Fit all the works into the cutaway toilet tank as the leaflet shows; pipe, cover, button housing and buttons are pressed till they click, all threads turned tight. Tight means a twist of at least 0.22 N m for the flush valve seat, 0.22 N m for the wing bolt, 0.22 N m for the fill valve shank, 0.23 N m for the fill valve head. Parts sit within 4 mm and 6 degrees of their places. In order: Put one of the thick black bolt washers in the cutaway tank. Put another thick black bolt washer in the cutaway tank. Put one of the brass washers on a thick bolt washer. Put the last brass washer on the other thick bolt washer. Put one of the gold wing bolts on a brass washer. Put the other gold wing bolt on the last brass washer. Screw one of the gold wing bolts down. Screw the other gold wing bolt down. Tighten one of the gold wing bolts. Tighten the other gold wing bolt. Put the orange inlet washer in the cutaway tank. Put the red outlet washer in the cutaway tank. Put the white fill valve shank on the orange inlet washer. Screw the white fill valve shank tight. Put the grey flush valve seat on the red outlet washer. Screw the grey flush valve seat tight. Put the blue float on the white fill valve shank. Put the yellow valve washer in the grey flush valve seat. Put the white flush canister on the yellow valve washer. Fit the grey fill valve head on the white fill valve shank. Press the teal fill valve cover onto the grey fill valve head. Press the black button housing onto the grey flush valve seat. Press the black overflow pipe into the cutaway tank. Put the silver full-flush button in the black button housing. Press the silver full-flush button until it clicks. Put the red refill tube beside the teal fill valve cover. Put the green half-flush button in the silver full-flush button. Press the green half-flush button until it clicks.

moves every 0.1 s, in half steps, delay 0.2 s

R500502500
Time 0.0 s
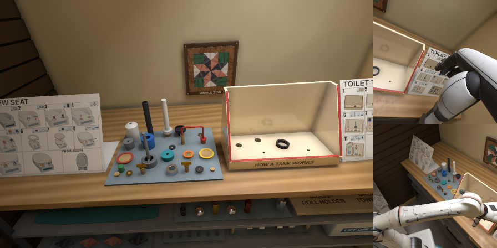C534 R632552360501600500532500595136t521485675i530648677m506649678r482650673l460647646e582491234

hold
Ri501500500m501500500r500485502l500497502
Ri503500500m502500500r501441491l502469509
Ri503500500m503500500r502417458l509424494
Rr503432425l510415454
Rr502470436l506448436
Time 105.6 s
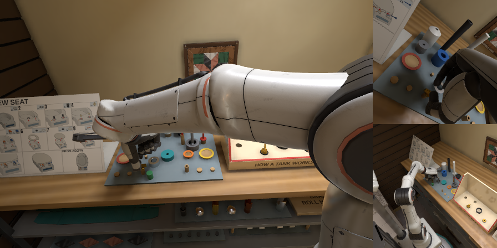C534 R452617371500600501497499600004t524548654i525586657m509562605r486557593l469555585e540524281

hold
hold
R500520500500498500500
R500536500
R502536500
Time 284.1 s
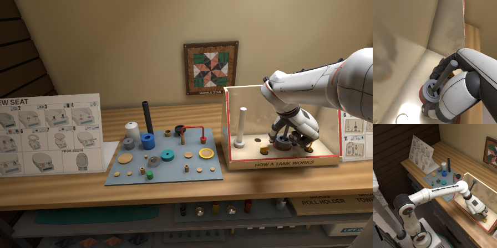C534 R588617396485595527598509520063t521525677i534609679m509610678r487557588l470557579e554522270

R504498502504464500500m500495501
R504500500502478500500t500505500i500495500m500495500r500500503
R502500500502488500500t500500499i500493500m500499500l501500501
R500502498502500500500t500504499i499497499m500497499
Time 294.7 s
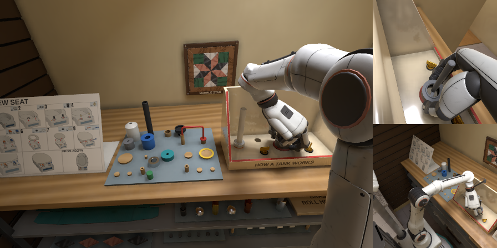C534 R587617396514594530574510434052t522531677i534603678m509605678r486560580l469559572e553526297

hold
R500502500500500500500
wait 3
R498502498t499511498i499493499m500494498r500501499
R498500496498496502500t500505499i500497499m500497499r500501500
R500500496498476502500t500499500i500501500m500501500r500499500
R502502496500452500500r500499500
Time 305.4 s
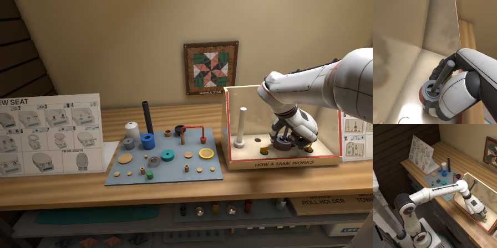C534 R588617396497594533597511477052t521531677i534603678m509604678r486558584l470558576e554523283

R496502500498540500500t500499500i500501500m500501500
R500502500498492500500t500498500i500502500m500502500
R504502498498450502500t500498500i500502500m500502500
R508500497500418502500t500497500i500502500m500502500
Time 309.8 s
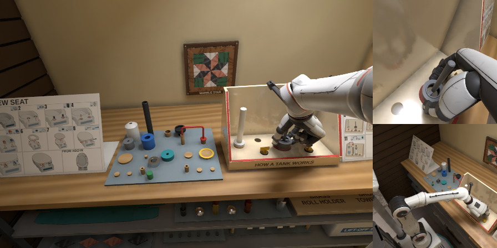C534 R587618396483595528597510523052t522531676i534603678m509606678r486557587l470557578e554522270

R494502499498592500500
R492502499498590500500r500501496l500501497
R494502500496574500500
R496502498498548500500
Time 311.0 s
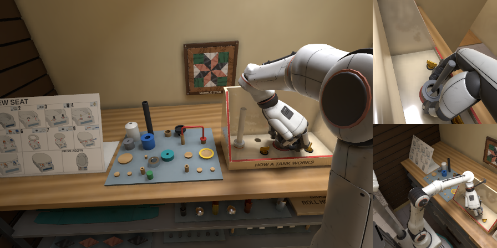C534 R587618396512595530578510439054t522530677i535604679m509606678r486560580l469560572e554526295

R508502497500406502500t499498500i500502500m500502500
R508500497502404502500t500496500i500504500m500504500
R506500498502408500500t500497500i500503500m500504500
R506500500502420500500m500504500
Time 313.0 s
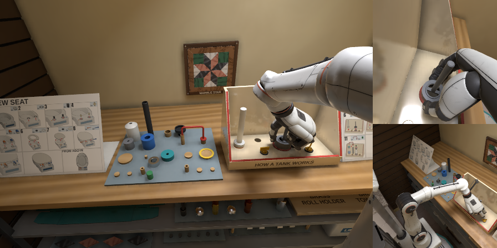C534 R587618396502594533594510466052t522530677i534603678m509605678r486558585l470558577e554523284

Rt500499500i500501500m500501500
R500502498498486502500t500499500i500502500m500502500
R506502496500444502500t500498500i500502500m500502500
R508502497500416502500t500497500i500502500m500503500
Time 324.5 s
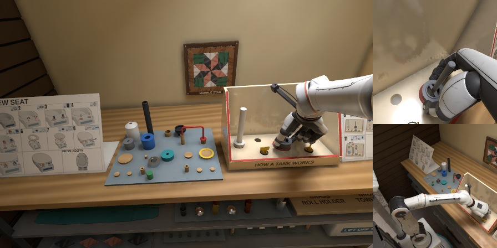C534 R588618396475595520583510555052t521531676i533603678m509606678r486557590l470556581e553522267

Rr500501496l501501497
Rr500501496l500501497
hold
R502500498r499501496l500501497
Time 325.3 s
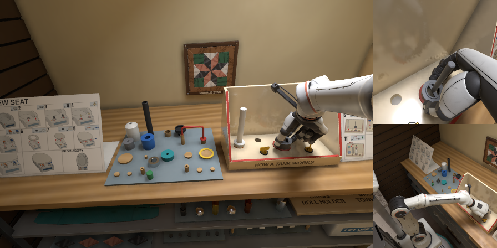C534 R588618396475595520583510555051t521531677i534603678m509605678r486558581l469559574e553522267

R498502496500528498500
R500502496500528498500
R500502496500528498500
R500502496500528498500t507516497r499501500
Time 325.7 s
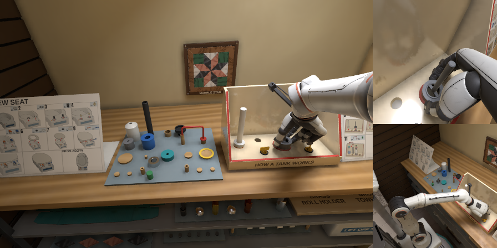C534 R587618396479595523590510542051t517532676i534602678m509606678r486560579l469560572e554522267

R500502496500528500500
R500502500500494500500t510516497
hold
Rt510516497
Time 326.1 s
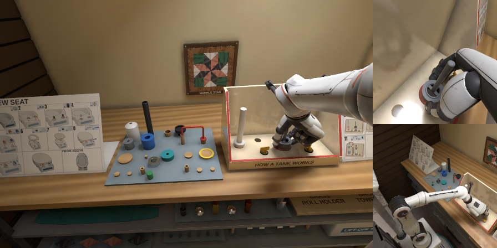C534 R587618396483595527596509528051t515532676i535603678m509606678r486561579l469560572e554522268

hold
hold
Rt506512498i498492499m500495499
Rt502503500i500498500m500499500
Rt500499500i500501500m500501500
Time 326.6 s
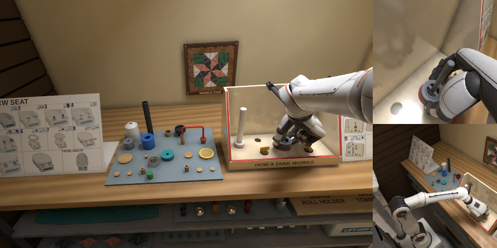C534 R588618396482595526594509534052t518530676i535603679m509605678r485561579l469560572e554522267

Rt500499500i500501500m500501500
Rt501498500i500502500m500502500
Rt501498500i500502500m500502500
Rt501496500i500504500m500504500
Rt500497500
Rt501497500i499502500m500501500r500497504l500499502
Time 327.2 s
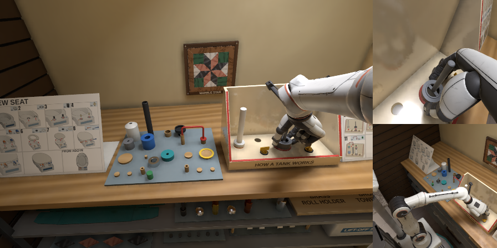C534 R587618396482595526594509534057t518528676i535606679m509608678r485561579l469560572e554522267

Rt502499500m500498499r501497509l500497508
R500498500m500498500r501497509l500498505
R500480500t502500500r501499504l501498507
R500458500r500500503l501499505
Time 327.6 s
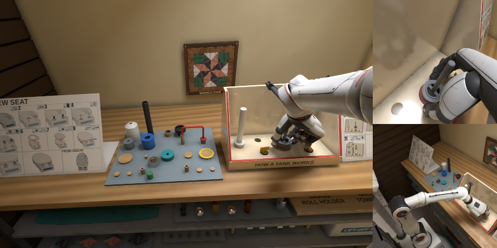C534 R587618396482595526594509534062t520525676i534609679m509609678r486557586l469557577e554522267

R500438500500498500500i500499500r499501504l501499505
R498424500500496500500t500498501i500501500m500501500r499501504
R496408498502494500500r500500503l501500502
R492396497502492500500t500499500
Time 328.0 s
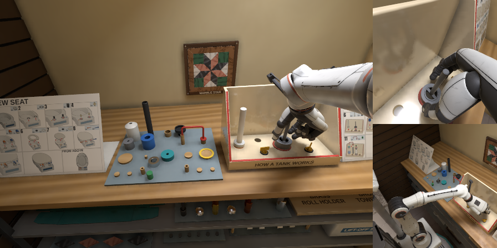C534 R587607396482595526594509534062t521525676i534608679m509608678r486557591l469556583e553523264

R483394493502490502500
R471400490502488502500
R450418482502488500500
R428442476502488500500
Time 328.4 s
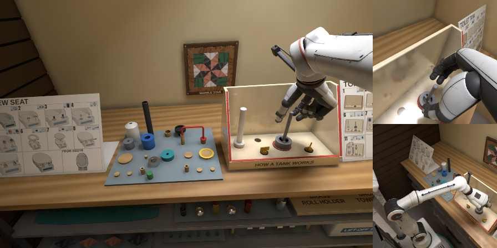C534 R585585395480594526591508540064t521524677i534610679m509609678r486557593l470556585e552523258

R407472472502488500500
R397494472502486502500
R391504473502486502500
R392506477502486502500
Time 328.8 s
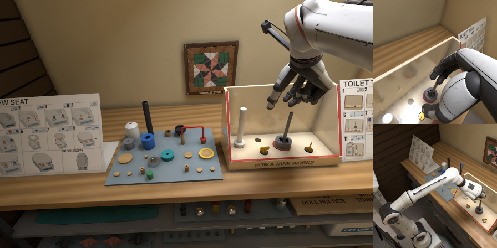C534 R568574390479594527588506547064t521524677i534610679m509609678r486557593l470556585e555525249

R390508481500484502500
R390508483500484502500
R389508487502484502500
R389510491502484502500
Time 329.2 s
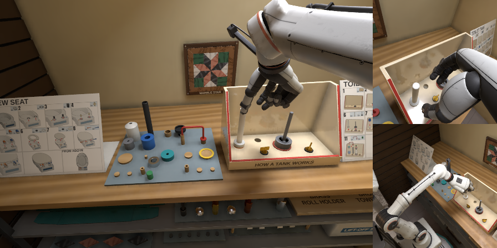C534 R545574385476594526582505556064t521524677i534610679m509609678r486557593l470556585e562526247

R389516497502484504500
R392524507502484504500
R395534517502484502500
R400544526502486502500
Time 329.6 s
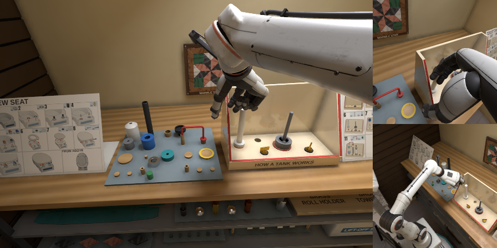C534 R521575384474593526576503565064t521524677i534610679m509609678r486557593l470556585e565525253

R402548534502486504500
R405550538502486504500
R405552538502486502500
R407552536504486502500
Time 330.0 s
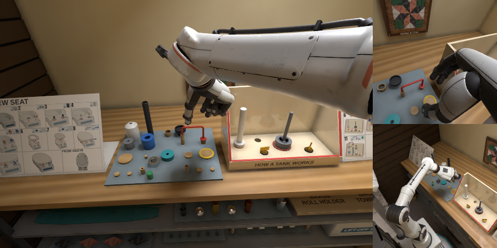C534 R499584390471593524569502572064t521524677i534610679m509609678r486557593l470556585e558522266

R409552536504488502500
R409552538504490504500
R409554538504490504500
R407556536502490502500
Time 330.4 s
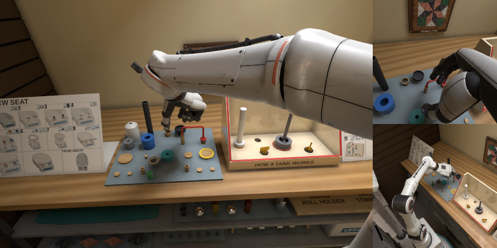C534 R479594398470592523562501578064t521524677i534610679m509609678r486557593l470556585e547523279

R407558536502492502500
R413556535
R432552528
R451542520502498502500
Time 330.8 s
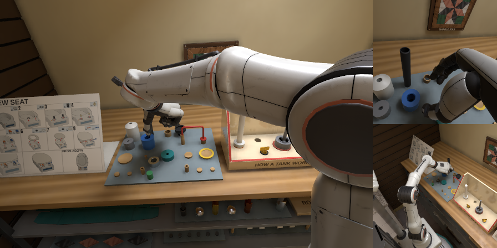C534 R459605405468592522557500582064t521524677i534610679m509609678r486557593l470556585e534527291

R477524510
hold
hold
hold
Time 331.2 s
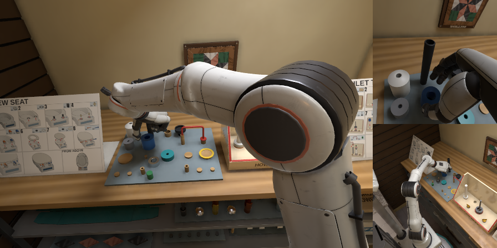C534 R450611409468592522557500582064t521524677i534610679m509609678r486557593l470556585e528530296

hold
R502518498
R502532498
R502536498
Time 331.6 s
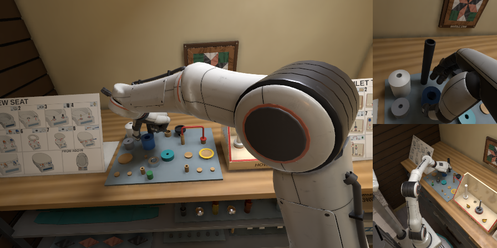C534 R450612409467592523557500582064t521524677i534610679m509609678r486557593l470556585e528530296

R502532498
R502524498
R502516498
R502510498
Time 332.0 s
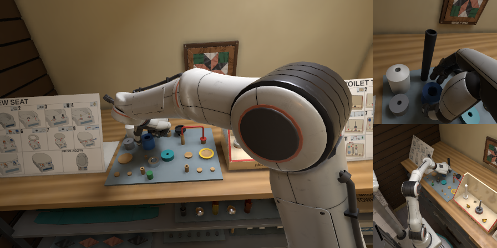C534 R450619409467592522557500582064t521524677i534610679m509609678r486557593l470556585e527531297

hold
hold
R502500500t500503500i500496500m500497500
Rt500505500i500494500m500495500
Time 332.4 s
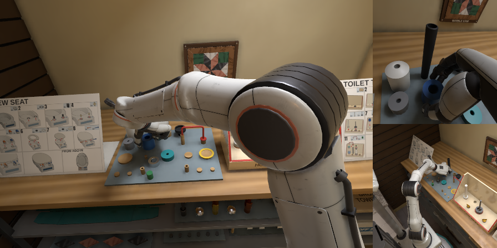C534 R450620409467592523557500582064t521524677i534609679m509609678r486557593l470556585e527531297

Ri500494500m500495500
Rt500504500i500493500m500495500
Rt500504500i500493500m500495500
Rt500504500i500493500m500494500
Rt500499500i499498500m500494500
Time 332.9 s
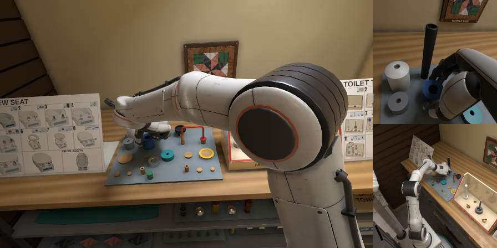C534 R450620409467592523557500582051t521529677i534601679m509603678r486557593l470556585e527531297

Rt501505499i499496499m500498499l500500499
Rt501512498i499494498m500497498r500500496l500500496
Rt501518497i499493498m500495498l501500496
Rt501516497r500500496l501501496
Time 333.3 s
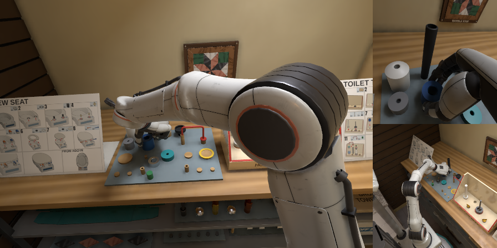C534 R450620409467592523557500582048t521529677i534597678m509600678r486557593l470556584e527531297

Rt501516497i499491498m500493498r499500496l501501496
Rr499500496
Rr500501496l500501497
Rr500501496l500501497
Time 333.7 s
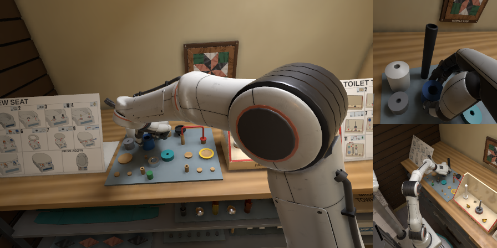C534 R450620409467592523557500582046t521531676i534598678m509600678r486557587l470557579e527531297

R502498500
R504486500r500501496l500501497
R510470497
R529454492
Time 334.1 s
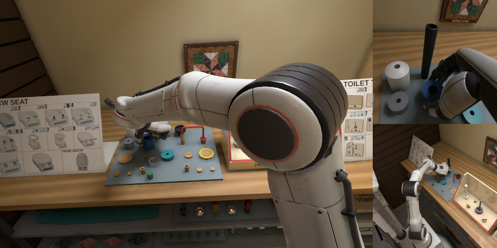C534 R450620409467592523557500582046t521531676i534598678m509600678r486558583l470558575e528530296

R551446486r499502499l500501499
R569440480
R578436477
R582436477r500502499
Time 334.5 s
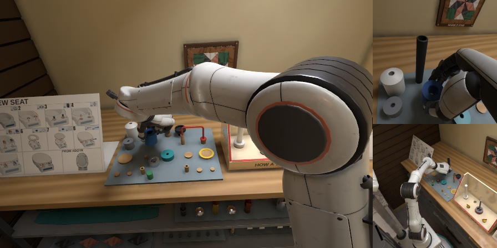C534 R458610407467592523557500582046t521531676i534598678m509600678r486559580l469559573e536526290

R582438477500502498500
R582438477500504498500
R582438477500504498500
R584440477498504498500
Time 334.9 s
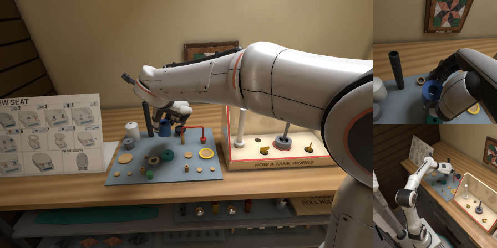C534 R476596402467591523557500582046t521531676i534598678m509600678r486561579l469560573e549523278

R583438479498504498500
R585438481500504498500
R585438483500504498500
R585442483498506498500
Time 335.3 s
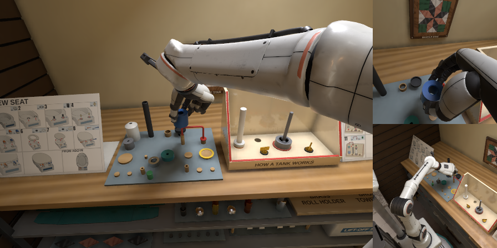C534 R494582397468592524560500580046t521531676i534598678m509600678r486561579l469560572e558522266

R585442485
R589446487500504498500
R594450490500504500500
R596460496500504500500
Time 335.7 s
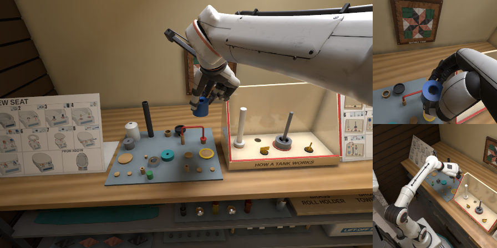C534 R513569393469592525562500579046t521531676i534598678m509600678r486561579l469560572e562524255

R599470504500504498500
R598494516
R590520525500504498500
R566540527
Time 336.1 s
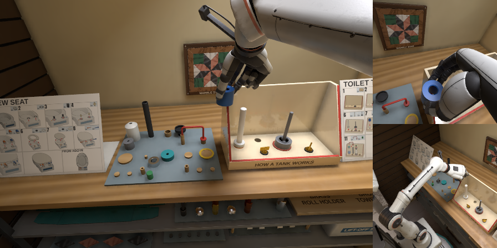C534 R533561393469592525564500577046t521531676i534598678m509600678r486561579l469560572e559525250

R540542521
R517530511
hold
R500502500
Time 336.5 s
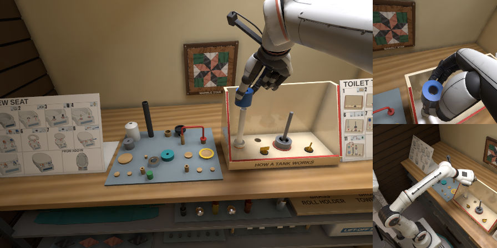C534 R546568398470592525564501577046t521531676i534598678m509600678r486561579l469560572e556524251

hold
hold
hold
R500504500
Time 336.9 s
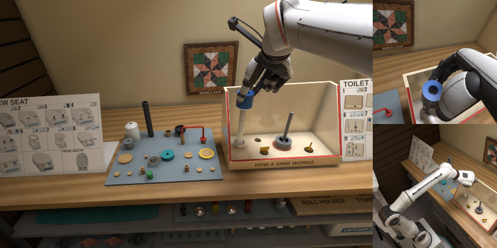C534 R546569398470592526565500576046t521531676i534598678m509600678r486561579l469560572e556525251

R500508500
R502512500502500502500
R502514500
R502512500500500502500
R502510500
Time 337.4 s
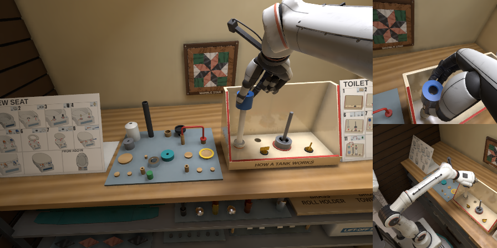C534 R546570398470592526565500576046t521531676i534598678m509600678r486561579l469560572e556525250

R502512500
R500512500
R500512500
R500510500
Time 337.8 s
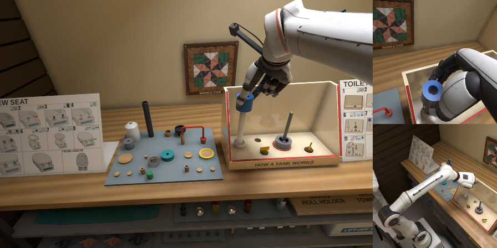C534 R546572398469591526565500576046t521531676i534598678m509600678r486561579l469560572e556525250

R500508498
hold
hold
R502502500
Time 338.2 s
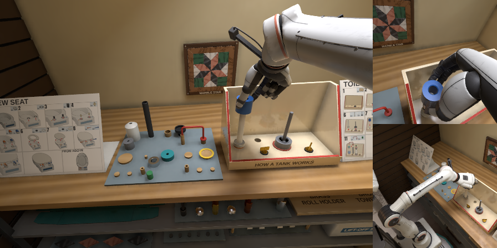C534 R546574398469591526565500576046t521531676i534598678m509600678r486561579l469560572e556525250

hold
R500514500
R500536500
R500554500
R500564500
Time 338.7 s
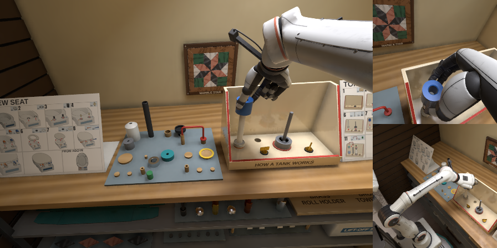C534 R546577398469592526565500576046t521531676i534598678m509600678r486561579l469560572e556525250

R500570500
R500572500
R500572498
R502570498
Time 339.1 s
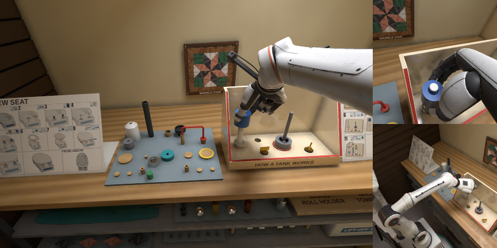C534 R546592398469591526565500576046t521531676i534598678m509600678r486561579l469560572e556525251

R502566500
R500558500
R500544498
R500528500
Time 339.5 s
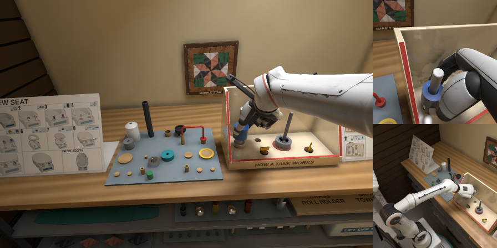C534 R546606398469591526564500576046t521531676i534598678m509600678r486561579l469560572e556524254

R502516500
hold
hold
hold
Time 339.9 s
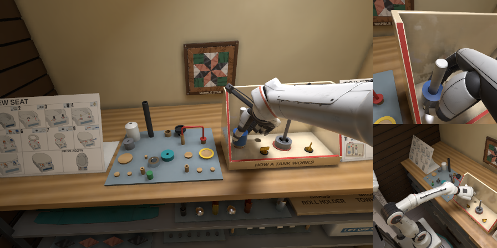C534 R546609398469591526565500576046t521531676i534598678m509600678r486561579l469560572e556524255

Rt501512498i500494499m500495499
Rt500504500i500498500m500498500
Rt500499500i500501500m500501500
Rt500499500i499501500m500501500
Rt500498500i500502500m500502500
Rt500498500i500502500m500502500
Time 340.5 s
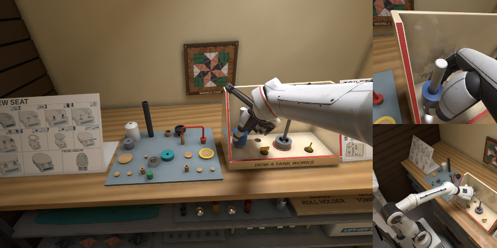C534 R546609398469591526565500576050t521529677i534599678m509601678r486561579l469560572e556524255

Rt500495500i500507500m500506500r500499502l500499502
Ri500508500m500506500r500500505l500500504
Rt500498500r500499506l500498505
Rr500495506l501497508
R500498500r500496506l502497505
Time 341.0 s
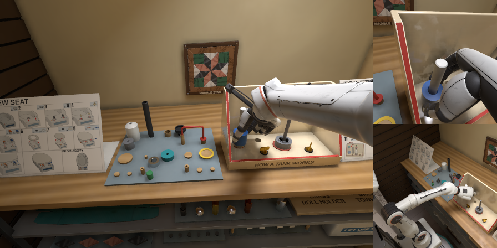C534 R546609398469591526565500576061t521524677i534607679m509607678r486561583l468559575e556524255

R500482500r500499506l501498504
R500462498r500501505l501500503
R503450494498506500500r500500503
R509446487496512500500r500500502l500500502
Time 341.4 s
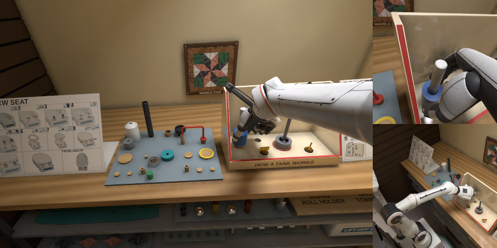C534 R546607398469591526565500576062t521525677i534608679m509608678r486557591l470555582e556524253

R512442473494522499500
R511440459490532499500
R500446452488536499500
R486456451488536499500l501500500
